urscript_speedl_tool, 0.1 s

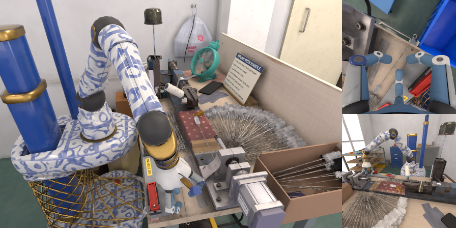R 28 507 381, 27 96 2, -96 27 -11, 34, tips 0 -25 132, 21 13 133, -21 13 132. Camera 1294, -1 52 85, 100 1 0

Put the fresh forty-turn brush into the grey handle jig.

speedl(in_tool([-0.063, 0.006, 0.022, -0.32, -0.01, 0.09]), a=5)
rq_move(200)
set_thumb([0.000, 0.029, 0.000])
set_index([-0.019, -0.020, 0.004])
set_middle([0.023, -0.011, -0.001])
